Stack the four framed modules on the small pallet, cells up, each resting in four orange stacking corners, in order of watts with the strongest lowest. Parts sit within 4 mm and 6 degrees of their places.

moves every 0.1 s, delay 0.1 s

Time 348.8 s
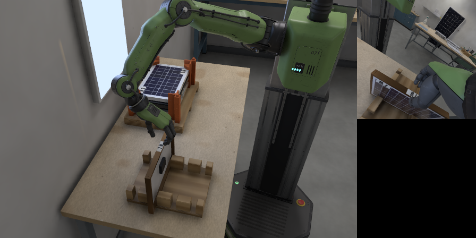C540 R488681451498600504596503473036t515522624i521573625m504573625r487573622e503592496

R500502499
R502508494500499504500
R504516490500498506500
R504524491501498507500
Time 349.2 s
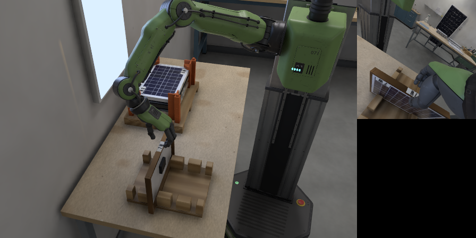C540 R488684450494600504596507474036t515522624i521573625m504573625r487573622e504593495

R503529495500499507500
R501526498500499506500
R500520500500500504500
R501511501500500503500
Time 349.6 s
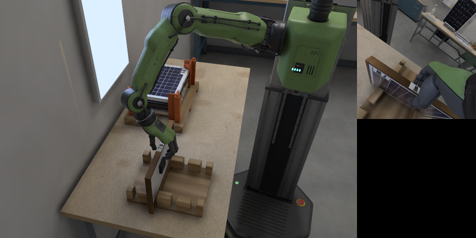C540 R489694448485599505596515475036t515522624i521573625m504573625r487573622e505595489

R501504500
hold
hold
Rt500501500i500499500m500499500r500499500
R500500500t500505500i500495500m500495500r500494500
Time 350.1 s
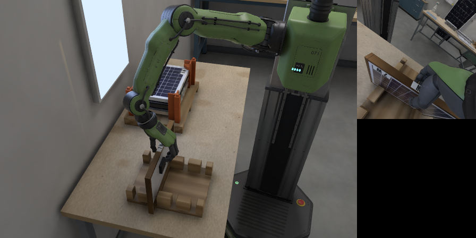C540 R489697448483598505595517475036t515522624i521573625m504573625r487573622e505596488

Ri500495500m500495500
Rt500504500i500495500m500495500r500494500
R500501500t500504500i500495500m500495500r500494500
R500501500499500501500i500495500m500495500r500494500
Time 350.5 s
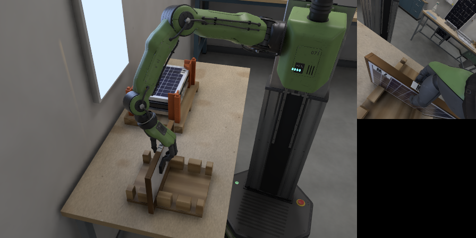C540 R489697448483598505595518475025t515527624i521567625m504567625r487566622e505596488

R500501500t500504500i500495500m500494500r500494500
R501500500500500500500t500504500i500494500m500494500r500494500
Rt500504500i500494500m500494500r500494500
R500500500t499502500i500494500m500494500r500494500
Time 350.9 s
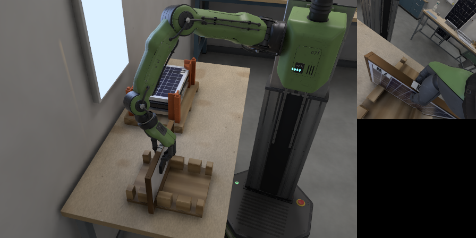C540 R489698448482598504595518475014t516531624i521560626m504560626r487559622e505596489

Rt499499500i500494500m500494500r500494500
Ri500494500m500494500r500495500
Rt500505499i500497499m500499499r500496499
Rt502522493i499490495m500495497r500499499
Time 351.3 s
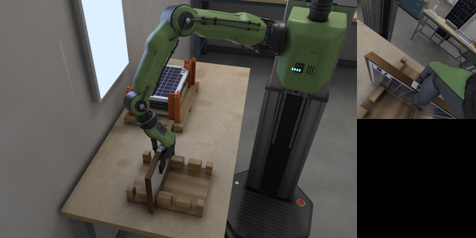C540 R489698448482598504595518475007t515531624i521553626m504552626r487552622e505596489

Rt504536484i499482491m501491495r500497500
Rt506542475i498476486m501488493r501493497
Rt506540476m501488493r502491496
Rt506540476i499476486m501487493r502491495
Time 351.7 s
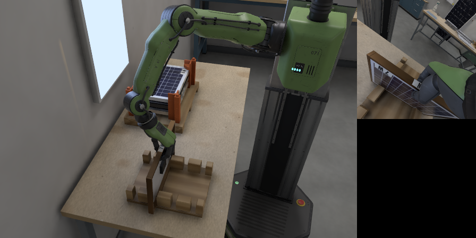C540 R489698448483598504595518475000t515537623i520551624m504551624r487551622e505596489

Rr502492496
Rm502488494
R501497500e500497500
R501492500e500491500
R500485499e500485500
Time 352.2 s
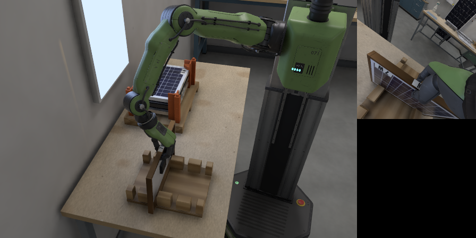C540 R489698448483598504595518476000t515537623i521550624m502551624r488550622e505596489

R500478499e501480500
R501470499e501476501
R501467499e501474502
R501471499500501502500e501475501
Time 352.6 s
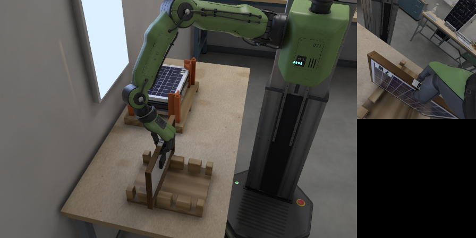C540 R489689448484599504596517476000t515537623i521550624m502551624r488550621e505588489

R501474499e501477500
R501475500e501477500
R501475501r500497499e500478500
R501474501e500478500
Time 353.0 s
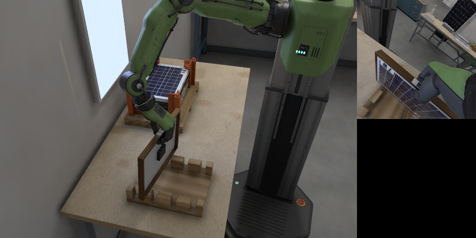C540 R489678448484599504595517475000t516537623i521551625m502549624r488547620e505577489

R502475501e501478500
R501475500e501477500
R501476500t504540476i497475486m503489493r501495498e501478499
R501475501e500478500
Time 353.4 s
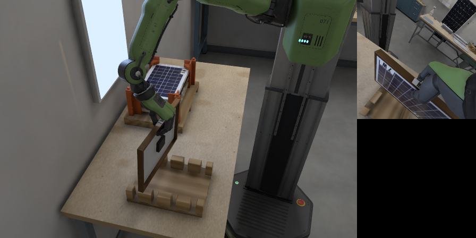C540 R489670448484599504595517475000t516537623i521551625m502549624r488547621e505568489

R502474501e500477500
R502474501e501477500
R502474501e501477500
R501477500e500478499
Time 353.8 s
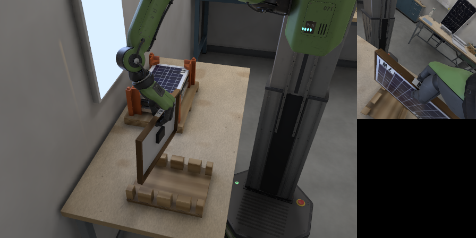C540 R489658448484599504595517475000t516537623i521551625m505549624r488547621e505558489

R501481500e500480498
R502487500e500488498
R502492500
hold
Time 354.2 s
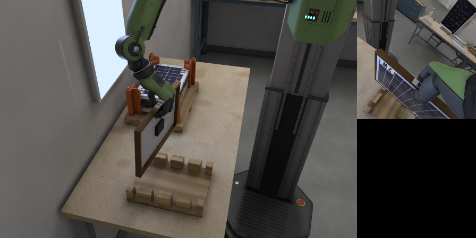C540 R489651448482598504595518475000t516537623i521551625m505549624r488547621e505549489

hold
hold
hold
R500491498501500500500t503540477i497474485m500490494
